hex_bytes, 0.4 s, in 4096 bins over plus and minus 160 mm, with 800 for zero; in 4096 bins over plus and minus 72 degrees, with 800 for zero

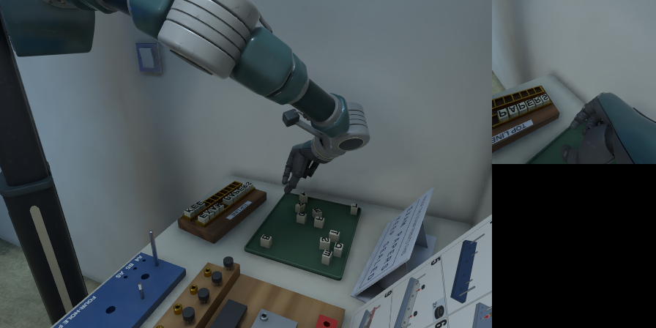R 90 354 661, -39 92 0, -2 -1 100, 14, tips 15 26 124, 15 68 125, 7 43 74, -10 40 66, -21 39 60. Base. Camera 439, -1 41 91, 100 2 0

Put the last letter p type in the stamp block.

65C80E82A636882B9BD8C800800800800800800800800800800800800800800800800800800
